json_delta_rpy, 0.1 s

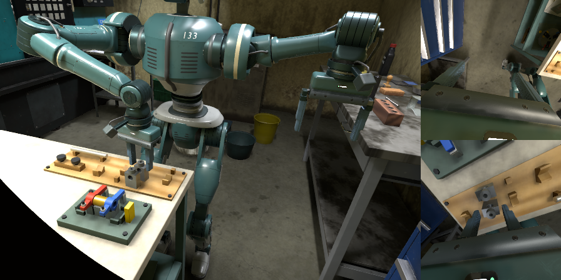R 372 9 62, 0 0 -100, -18 -98 0, 49. L 357 468 252, 0 0 -100, 0 -100 0, 110. Base. Camera 936 335 488, -86 -19 -47, -26 96 7

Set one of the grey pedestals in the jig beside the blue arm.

{"right": {"position": {"x": -0.2, "y": -0.2, "z": -4.8}}}
